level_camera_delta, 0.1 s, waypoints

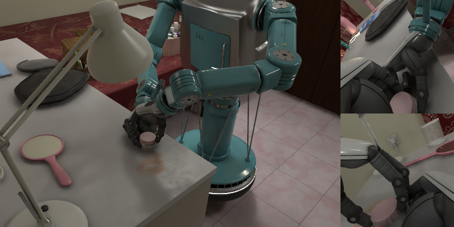R -31 594 773, 47 35 -81, -86 0 -51, 23, tips 16 20 124, 15 70 125, 6 45 63. L -24 570 773, -1 100 0, 88 0 -48, 40, tips 16 -19 125, 21 -73 125, 4 -75 125. Camera 609, 4 54 84, 100 -7 0

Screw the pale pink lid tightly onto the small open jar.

R500500500500500500485t502535488i505465486m500500500 L500500500501501500499t500500500i500499500m500499500
